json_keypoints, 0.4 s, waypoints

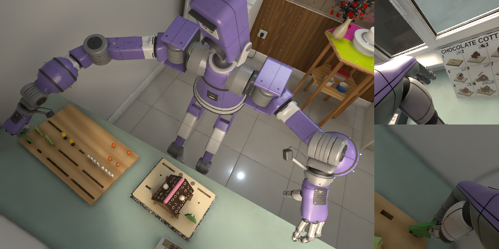R 585 -597 87, -5 -24 -97, 98 -19 0, 0, tips 15 40 124, 17 52 125, 7 44 66, -10 41 58. L 463 399 396, 0 0 -100, -86 -50 0, 96, tips 15 12 123, 21 -106 124, 4 -106 125, -13 -107 122. Base. Camera 802 145 1057, -55 -16 -82, -47 87 14
{"right": {"points": [590.1, -568.5, 203.7, 574.8, -595.3, 87.3, 594.5, -599.0, 87.3], "thumb": [14.6, 39.8, 123.9], "index": [17.1, 51.5, 125.5], "middle": [6.6, 43.7, 66.1], "ring": [-9.8, 40.6, 58.3]}, "left": {"points": [463.0, 399.5, 516.3, 413.1, 370.0, 396.3, 513.4, 428.3, 396.3], "thumb": [15.1, 12.0, 123.1], "index": [21.1, -105.7, 124.2], "middle": [4.0, -106.2, 125.3], "ring": [-12.5, -106.9, 121.5]}, "base": [0.0, 0.0, 0.000]}

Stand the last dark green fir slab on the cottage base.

{"right": {"points": [580.0, -511.5, 219.7, 564.8, -537.5, 103.1, 584.4, -541.2, 103.1], "thumb": [16.0, 49.8, 120.6], "index": [18.4, 40.6, 121.6], "middle": [6.6, 43.7, 63.1], "ring": [-9.8, 41.3, 57.1]}, "left": {"points": [462.9, 399.6, 516.3, 413.0, 370.1, 396.3, 513.3, 428.4, 396.4]}}
